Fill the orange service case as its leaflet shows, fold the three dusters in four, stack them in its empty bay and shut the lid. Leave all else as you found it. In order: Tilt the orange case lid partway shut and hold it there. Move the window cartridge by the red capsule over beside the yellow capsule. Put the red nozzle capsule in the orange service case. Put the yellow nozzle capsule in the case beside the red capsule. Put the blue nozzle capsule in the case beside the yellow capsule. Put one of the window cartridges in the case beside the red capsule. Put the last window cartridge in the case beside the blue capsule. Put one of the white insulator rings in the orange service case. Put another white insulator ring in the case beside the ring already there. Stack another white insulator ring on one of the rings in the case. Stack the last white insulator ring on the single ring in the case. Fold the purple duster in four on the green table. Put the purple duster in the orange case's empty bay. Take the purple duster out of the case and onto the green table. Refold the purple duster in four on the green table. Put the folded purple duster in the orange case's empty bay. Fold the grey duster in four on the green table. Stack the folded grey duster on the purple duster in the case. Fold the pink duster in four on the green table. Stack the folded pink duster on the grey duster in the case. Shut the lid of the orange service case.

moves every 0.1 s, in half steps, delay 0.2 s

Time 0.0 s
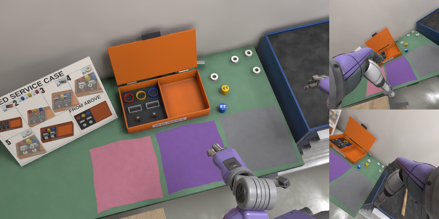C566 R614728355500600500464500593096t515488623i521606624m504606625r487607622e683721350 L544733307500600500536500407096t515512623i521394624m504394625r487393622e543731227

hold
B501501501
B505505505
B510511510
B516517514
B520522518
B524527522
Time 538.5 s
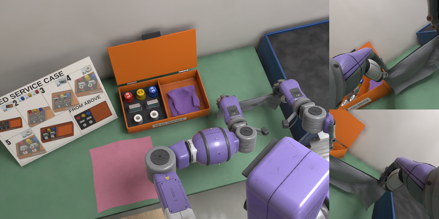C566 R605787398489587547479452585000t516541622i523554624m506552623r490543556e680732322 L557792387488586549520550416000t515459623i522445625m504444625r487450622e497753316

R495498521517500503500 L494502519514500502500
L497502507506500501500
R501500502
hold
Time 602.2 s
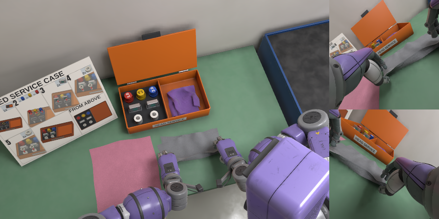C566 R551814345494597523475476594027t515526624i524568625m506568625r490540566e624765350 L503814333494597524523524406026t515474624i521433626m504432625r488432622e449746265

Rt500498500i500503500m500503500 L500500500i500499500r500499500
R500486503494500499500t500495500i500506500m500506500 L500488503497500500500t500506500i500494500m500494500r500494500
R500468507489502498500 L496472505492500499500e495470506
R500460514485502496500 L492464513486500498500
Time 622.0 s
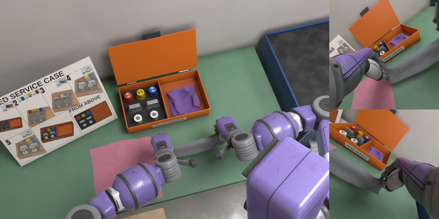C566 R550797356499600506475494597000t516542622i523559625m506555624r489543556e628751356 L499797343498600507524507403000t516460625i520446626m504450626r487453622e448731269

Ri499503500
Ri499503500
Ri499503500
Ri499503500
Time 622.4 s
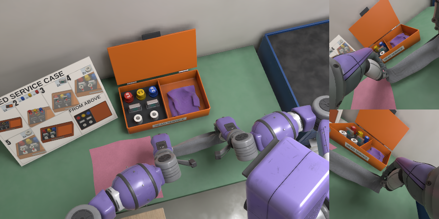C566 R550797356499600506475494597000t516544622i522564625m506555624r489543556e628751356 L499797343498600507524507403000t516460625i520446626m504450626r487453622e448731269

Ri500503500
Ri500504500
Ri500504500
hold
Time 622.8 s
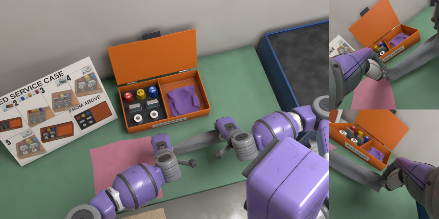C566 R550797356499600506475494597001t517545622i521568626m506555624r489543556e628751356 L499797343498600507524507403000t516460625i520446626m504450626r487453622e448731269

hold
hold
hold
hold
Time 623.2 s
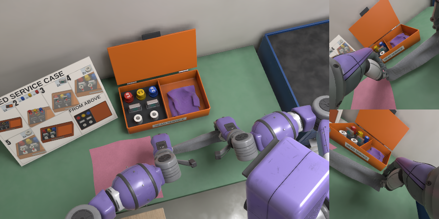C566 R550797356499600506475494597002t517546621i521571626m506556624r489543556e628751356 L499797343498600507524507403000t516460625i520446626m504450626r487453622e448731269

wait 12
R501510494512500504500 L501510494512500504500
R504518488523500505500 L504518488523500505500
R505522482527500508500 L505524482527500508500
R503522483527500508500e485524493 L504522485527500508500e500534483
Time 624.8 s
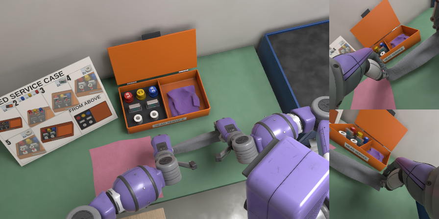C566 R550799356497599514476486596002t517546621i521571626m506556624r489543556e628753355 L499799342496599515523515404000t516460625i520446626m504450626r487453622e448734267

R502524486526500506500 L504524488526500506500e501530487
R503524490523500505500 L503524490523500505500e504532488
R502526496518500505500 L499526496518500505500
R500524503512500504500 L500524503512500504500
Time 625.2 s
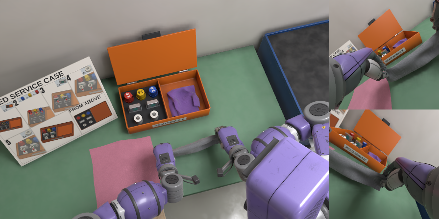C566 R551803353492594532477467591002t517546621i521571626m506556624r489543556e625758353 L499803340492594533522534409000t516460625i520446626m504450626r487453622e448741264

R499524508 L500526507506500501500
R496520512 L499524508
R496520515494500499500 L496522512496500498500
R496520515489500498500 L496520515490500497500
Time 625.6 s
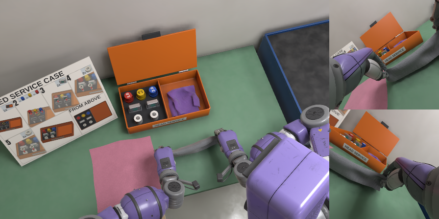C566 R551808355491592538477461589002t517546621i521571626m506556624r489543556e625761352 L499808341491592538522539411000t516460625i520446626m504450626r487453622e449745264

R497518517485500496500 L496518515485500496500
R497518517482500495500 L497518517482500495500
R495518518479500495500 L495518518479500495500
R495518518479500495500 L495518518479500495500e504482529
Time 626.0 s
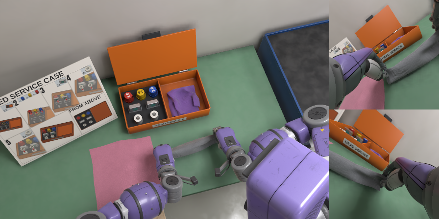C566 R550812358493596528476471593002t517546621i521571626m506556624r489543556e627760352 L498813344493595529523530407000t516460625i520446626m504450626r487453622e450744268

R494518516477500495500e503484508 L495518518477500495500
R495520518477500495500 L494518519474500494500
R495518518475500493500 L495516518474500494500
R496518515475500493500 L496516515475500493500
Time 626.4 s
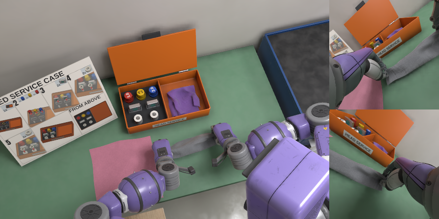C566 R549816361497599512476488596002t517546621i521571626m506556624r489543556e628757353 L498817347497599512524513404000t516460625i520446626m504450627r487453622e451741274

R497510510483500497500 L497508510485500496500
L500502503494500499500
hold
R500500500
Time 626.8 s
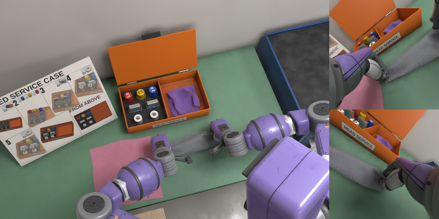C566 R549819363500600500476501597002t517546621i521571626m506556624r489543556e628756354 L497819349500600500524500403000t516460625i520446626m504450627r487453622e452738278

hold
Rt497484503i502493500m500509501r500498508
R500502503t497472503i501498500m500517501 L500502503t500492497i500501499m500498499r499492501
R499504506t497463502i502505500m500525501 L499504506t499511500i501486500m500485500r499481501
R499502506t499478501i501510500m500516501r500499504 L497504507t499524500i500481500m500474500r500471500
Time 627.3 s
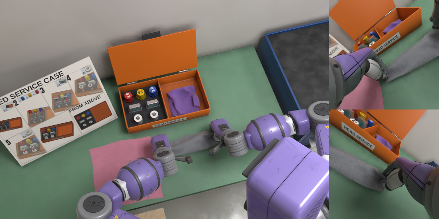C566 R549819363500600500476500597008t516541622i522568626m506559624r490542560e628756354 L497819349500600500524500403000t516460625i520446626m504450627r487453622e452739279

R499500506t500491500m500507500 L497502507t499528500i500477500m500477500r500479500
R497500507m500499500 L497500507t500524498i500481499m500483498r501490499
R497500507t501503500 L497500507t500516498i500487499m500488498r501493499
R499500506m500499500 L497500507t500505499i500492499m500495499
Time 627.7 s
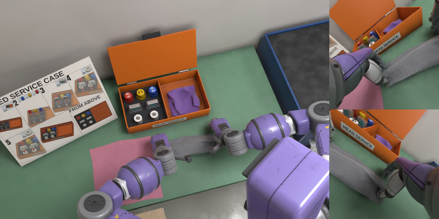C566 R548819364500600500476500597050t515513624i523577626m506579625r490540565e628756354 L497819350500600500524500403042t515482625i521425626m504425626r487426622e453739279

R499500506 L497500507t500498501i500499500m500500501r500497500
R499500506t500501500 L499500508t500489501i500507500m500505500r500504500
R499500506 L499500508t501484499i500511500m500506499
R499500506 L497500507t501484499i500511500m500505499
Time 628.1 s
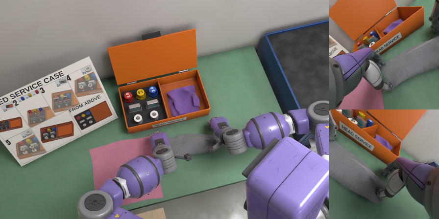C566 R548819365500600500476500597047t515516624i523577626m506577625r490540566e628756354 L496820351500600500524500403057t515490624i521416625m504419625r488421622e453739280

R499500506 L499500506i500508500m500505500r500504500
R497500507 L499500506t500496500m500505500r500505500
L499500506t499500500m500505500r500506500
R498500504 L497500507t499502500i500501500r500506500
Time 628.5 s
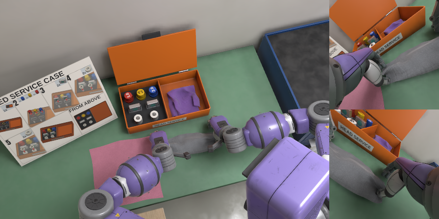C566 R548819366500600500476500597047t515516624i523577626m506577625r490540566e628756354 L496820353500600500524500403031t516473623i521428625m504426624r488427622e453739281

R499500506 L497500507t499502501m500502501
R497500507 L497500507t500503501
R499500506 L497500507r500502500
Lt500501500m500502500r500502500
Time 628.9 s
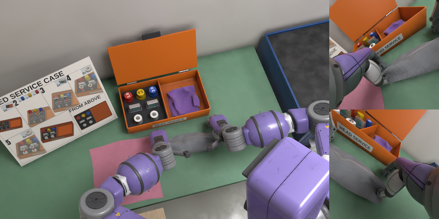C566 R547819368500600500476500597047t515516624i523577626m506577625r490540566e627756354 L496820354500600500524500403030t515475624i521430625m504430625r488434622e454739281

hold
Lm500501500
hold
R500498500 L499498498
R503482500e502484506 L498482497t500501500e496482498
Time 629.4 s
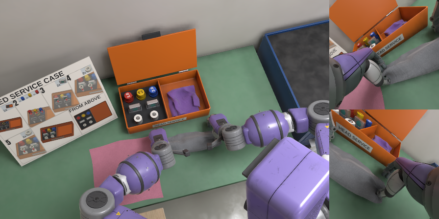C566 R547819368500600500476500597047t515516624i523577626m506577625r490540566e627756354 L495819355500600500524501403030t515476624i521430625m504432625r488436622e454739281

R507464500 L493464497i500500501
R519462499 L483462493t500503501i500497501m500495500r500492500
R532472500 L472472485t500508500i500492500m500490500r500488500
R540478498 L466478480t500508500i500492500m500490500
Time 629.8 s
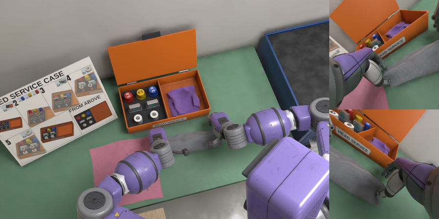C566 R549814368500600500476500597046t515516624i523577626m506577625r490540566e629752355 L494814354500600501524501403033t515478624i521429625m504431625r488434622e452734279

R543480499 L463480479r500491500
R544486500 L462486478
R544490500 L459490477
R548496498 L459494477
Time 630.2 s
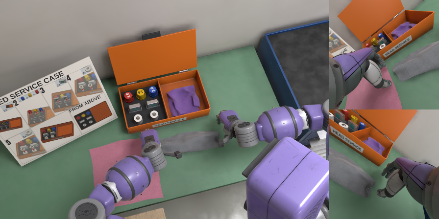C566 R558810368500600500476500597046t515516624i523577626m506577625r490540566e639749353 L486810350500600501524501403049t515485624i521421625m504421625r488421622e449732271

R548498498 L459498477e491488463
R549498500 L459500477
R547498501 L458498478
R546500499e543482482 L458498476
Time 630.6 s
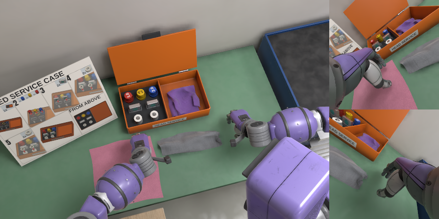C566 R568809368500600500476500597046t515516624i523577626m506577625r490540566e649747349 L477809345500600501524501403049t515486624i521421625m504421625r488420622e446730262

R544498500 L461498479
R529498499 L476498487
L492498496
hold
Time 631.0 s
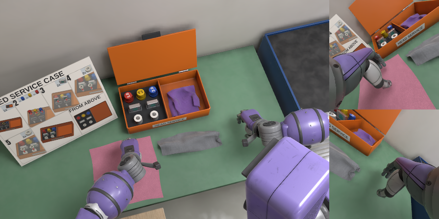C566 R577808367500600500476500597046t515516624i523577626m506577625r490540566e657744345 L470808341500600501524501403049t515486624i521421625m504421625r488420622e445730255

L500502500
L503500500t500496500i500503500m500503500r500503500
L516500508t500497500i500501500m500501500r500505500
L532502517t500492500i500504500m500502500
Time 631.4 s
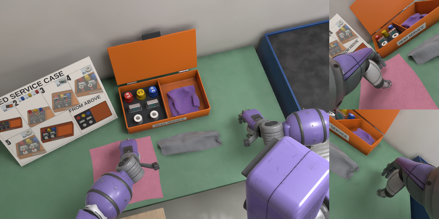C566 R577809367500600500476500597046t515516624i523577626m506577625r490540566e657744345 L470809341500600500524500403048t515485624i521422625m504421625r488421622e445730255

L542502522t499500500i500501500
L544502520t500495500i500504500m500502500e507500541
L541502520t500501500i500501500m500502500e508500539
L541502520t500496500i500503500m500501500e509502540
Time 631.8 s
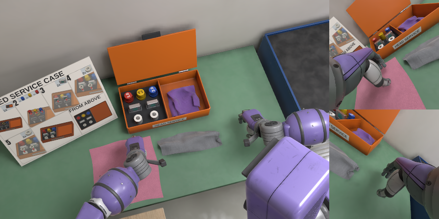C566 R577808367500600500476500597046t515516624i523577626m506577625r490540566e657744345 L478809345500600500524500403041t515481624i521425626m504423625r488425622e446730262

L540504518t500501500i501500500m500501500e511504539
L541504520t500501500m500501500
L539506521i500499500
L540514518
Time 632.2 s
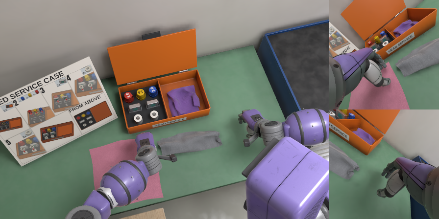C566 R577808367500600500476500597046t515516624i523577626m506577625r490540566e657743345 L486809349500600501524501403039t515479624i521426626m504425625r488425622e448731270

L537520518
L532528514
L517536507
L507540503e508520514
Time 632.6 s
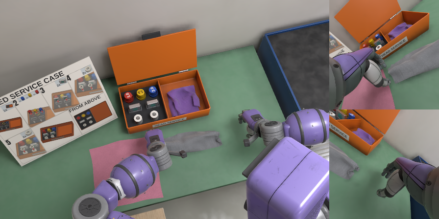C566 R577809367500600500476500597046t515516624i523577626m506577625r490540566e657743345 L494815353500600500524500403039t515480624i521426625m504426625r488425622e452735278

L503528500
hold
hold
hold
